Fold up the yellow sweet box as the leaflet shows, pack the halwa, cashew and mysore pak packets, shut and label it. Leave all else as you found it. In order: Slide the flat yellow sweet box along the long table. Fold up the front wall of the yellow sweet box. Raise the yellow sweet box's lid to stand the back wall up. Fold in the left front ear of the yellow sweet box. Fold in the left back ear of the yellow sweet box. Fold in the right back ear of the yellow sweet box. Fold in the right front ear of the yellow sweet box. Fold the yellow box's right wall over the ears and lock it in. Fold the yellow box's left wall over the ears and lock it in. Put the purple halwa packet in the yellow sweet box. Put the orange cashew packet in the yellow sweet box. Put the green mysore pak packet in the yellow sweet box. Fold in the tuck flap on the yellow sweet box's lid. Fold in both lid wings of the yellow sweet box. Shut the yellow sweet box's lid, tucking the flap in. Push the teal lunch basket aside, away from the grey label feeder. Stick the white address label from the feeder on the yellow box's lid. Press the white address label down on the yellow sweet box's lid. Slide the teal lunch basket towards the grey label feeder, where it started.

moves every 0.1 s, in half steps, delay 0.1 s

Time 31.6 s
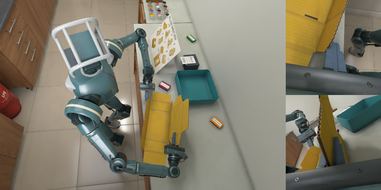C560 R565749325515499599595529486002e483743281 L525777392502576436400500497000e509721499

L548476452500468500500
L543484446500478500500
L537494443500492500500
L516504440500510500500
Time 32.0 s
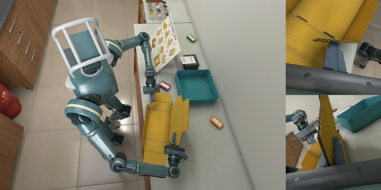C560 R565749325515499599595529486002e483743281 L535772382514577437402500479000e517725489

L494510436500520500500
L475514436500520500500
L467516439500516500500
L459520451499510501500
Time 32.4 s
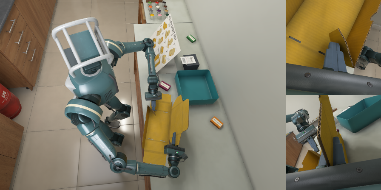C560 R565749325515499599595529486002e483743281 L533774369506577436400500491000e524729478

L460524464
L471518480
L495506497
L527492530500494500500
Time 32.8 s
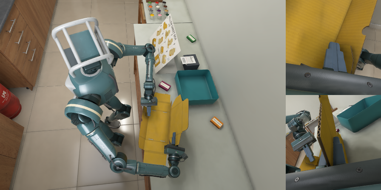C560 R565749325514499599595529487002e483742281 L526778363504576435400500494000e524732474

L553480560501486501500e484466554
R497530500498502504500 L558476566499476508500e480464558
L553480554497466518500
L546488542495458531500
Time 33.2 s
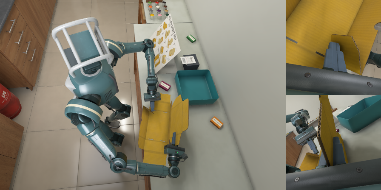C560 R565749325515499599595529486002e483743281 L535774374509576436402496481000e520726485

L539494535495452537500
L535498530493448538500
L535498530492448539500
L535500530492448539500
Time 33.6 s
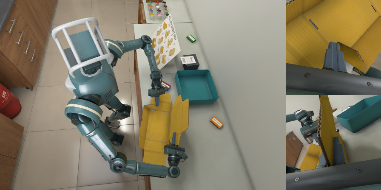C560 R565749325515499599595529486002e483743281 L543772382512577437420470449000e517726490

L535502530493448538500
L534506532495448539500
L532508533493450541500
L531508534492450539500e489492515
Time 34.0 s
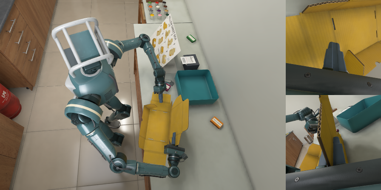C560 R565749325515499599595529486002e483743281 L550772389514577438456449426000e514726493

L531508534493448538500
L532506533493448538500
L537508529493450538500
L558504520497458527500
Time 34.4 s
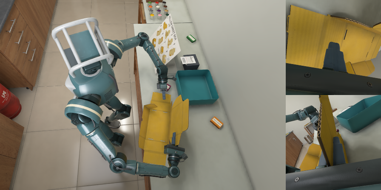C560 R565749325515499599595529486002e483743281 L557774396515578439503439421000e512725495

L582498505500468516500
L594492489500476506500
L588494473497478500500
L549500441482484492500e520518466
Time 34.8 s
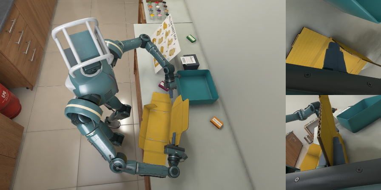C560 R565749325515499599595529486002e483743281 L576773395521579442529439426000e519726487

L502508418467490484500e500530484
L462512442468498485500
L444510483478504490500
L439512503486508494500
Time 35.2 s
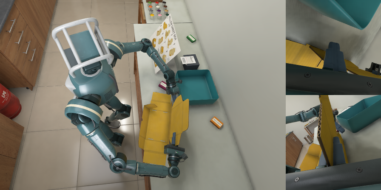C560 R565749325515499599595529486002e483743281 L572774385529565430526424440000e516732488

L438514499492508497500
L443516484496508498500
L448514469
L460508452
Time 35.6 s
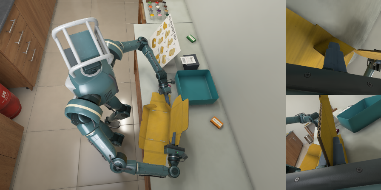C560 R565749325515499599595529486002e483743281 L560776383528560425521420444000e511734491

L468506440
L480504432
L488502433
L504500438
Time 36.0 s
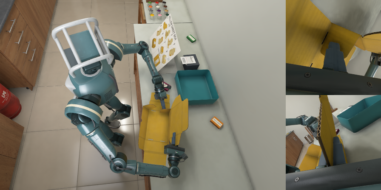C560 R565749325514499599595529486002e483743281 L554777371527560425520420443000e515741482

L516502443e527510449
R497530500 L537502454
L547504466
L535504482
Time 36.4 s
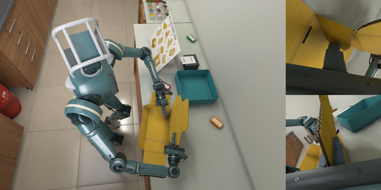C560 R565749325515499599595529486002e483743280 L558777360527560425520420443000e520742472

L511502498
L486500529
L468498560
L464490577506502498500
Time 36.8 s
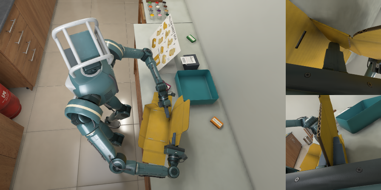C560 R565749325516498599595529485002e482743280 L558777363527560425520420443000e518741478

L470480578512502492500
L480466574521502487500
L483456566528504483500
L481454536540504478500e518456505
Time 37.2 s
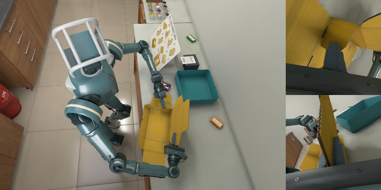C560 R565749325516498599595529485002e482743280 L553771380531566431514425435000e513733490

L477460510550504472500
L475460493553506469500
L477460489553506466500
L477470483553504466500
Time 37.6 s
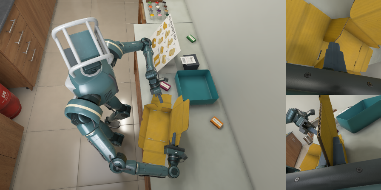C560 R565749325516498599595529485002e483743280 L547762382544578455497451413000e523728479

L479480479549504470500e556474391
L487490485532502482500
hold
hold
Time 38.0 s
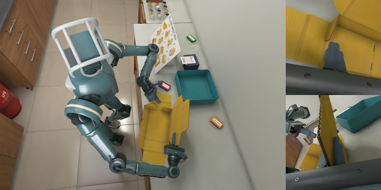C560 R565749325516498599595529485002e483743280 L543758379558578476489479403000e531724464

hold
hold
hold
L501504499
hold
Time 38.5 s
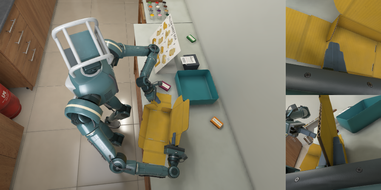C560 R565749325516498599595529485002e483743280 L543758379557579477489479403000e531724464

L501504499
hold
hold
hold
L492496485522502489500
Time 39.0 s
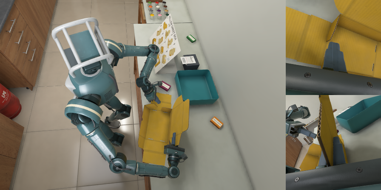C560 R565749325516499599595529485002e483743280 L543758379557579476489479403000e531724464

L483492475540504475500
L486492478531504481500
L496498493512500492500
hold
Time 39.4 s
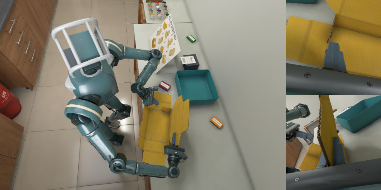C560 R565749325516499599595529485002e483743280 L541757376566574490485500401000e535722450

hold
L497526503501502501540
L494550508501502501540
L494560508500502500540e494520514
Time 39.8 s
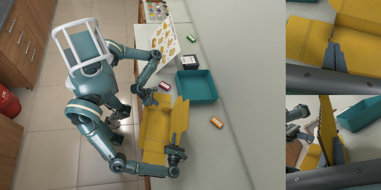C560 R565749325516499599595529485002e483743280 L540762377566574490485500401010e534725451

L496560504500502500540
L499560501500502500532
L500562500
L503560500
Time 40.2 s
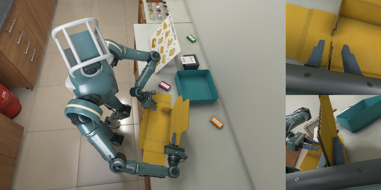C560 R565749325516499599595529485002e483743280 L539774378566574489484500401046e532730453

L504558499
L516538497
L527516495e503494503
L537504494
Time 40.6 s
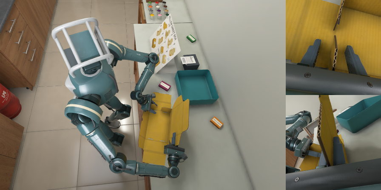C560 R565749325516499599595528485002e483743280 L541781377566574489483500401051e531732454

L543504494
L546506494
L546512494
R501530501 L546516494
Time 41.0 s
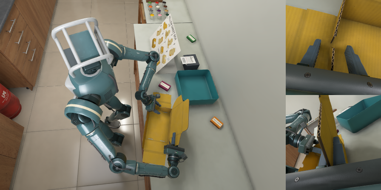C560 R565749325516499599595529485002e483743280 L549780376565575489484500401051e532730454

R504530499 L541518495
R503530500 L527516497
hold
hold
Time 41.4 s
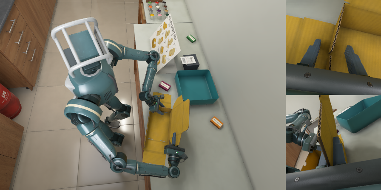C560 R565749325516499599595529485002e483743281 L553781375565575489483500401051e532730454

hold
L511506501500498497460e501496499
L510498499500498497460e504490499
L508496501500500497460
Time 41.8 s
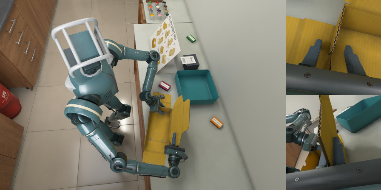C560 R566749325516499599595529485002e484743281 L554781375565575490484500401038e532729454

L504498499500500497462
hold
hold
L501502499
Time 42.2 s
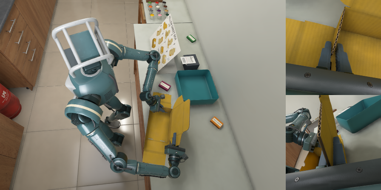C560 R566749325516499599595529485002e484743281 L554780375566575490484500401004e532728454

hold
R501502499500500500500
L503502500500500500500
hold
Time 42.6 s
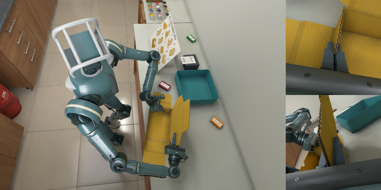C560 R566749325516499599595529485002e483743281 L555780375566575489484500401003e532728454

hold
R500500500500500500500
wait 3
R500500500501500501532
hold
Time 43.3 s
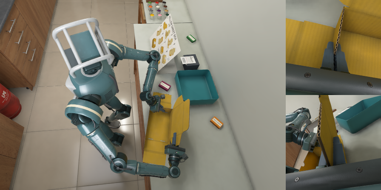C560 R566749325516499599595528485007e483743281 L555780375566575489484500401003e532728454

hold
hold
hold
hold
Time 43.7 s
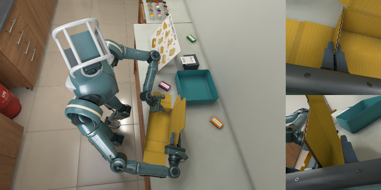C560 R566749325516498599595529485034e483743281 L555780375566574489484500401003e532728454

hold
R493504471498498504500
R480508429497498505500
R475502399
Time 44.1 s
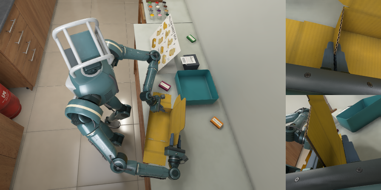C560 R564749318515500599594531486034e483741280 L555780375566574489484500401003e532728454

R474490392
R481486421
R491492463
L500502500
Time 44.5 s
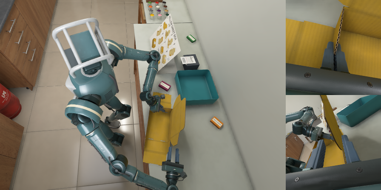C560 R560748301515500599594531485034e484737277 L555780375566574489484500401003e532728454

hold
hold
hold
R503512495500514527466
R505522488500528554500e437514459
